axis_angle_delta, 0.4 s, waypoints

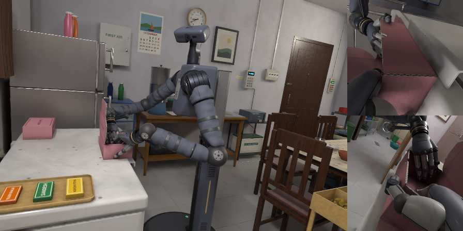R 432 -7 847, -18 30 -94, -17 93 33, 13, tips 73 79 78, 21 106 124, 6 107 125, -13 107 122, -31 103 102. L 413 200 871, 63 9 -77, -26 96 -10, 10, tips 15 -37 123, 20 -64 125, 4 -60 125, -13 -64 121, -27 -62 109. Base. Camera 313 1218 1281, -15 -97 -19, -99 13 10

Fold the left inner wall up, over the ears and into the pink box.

right position: 0.1 -0.1 -0.3; rotation: -1.00 0.01 -0.01 5.7; gripper: 0.0; thumb: -0.2 0.2 0.0; index: 0.0 0.0 0.0; middle: -0.4 -0.2 0.0; ring: 0.1 0.0 -0.1; little: 0.0 0.0 0.0
left position: 0.1 0.2 -0.2; rotation: -0.02 -0.98 -0.22 0.8; gripper: 0.6; thumb: -0.1 -0.2 0.0; index: 0.0 0.0 0.0; middle: 0.0 0.2 0.0; ring: 0.0 -0.1 0.0; little: 0.0 0.2 0.0
base: 0.0 0.0 0.0
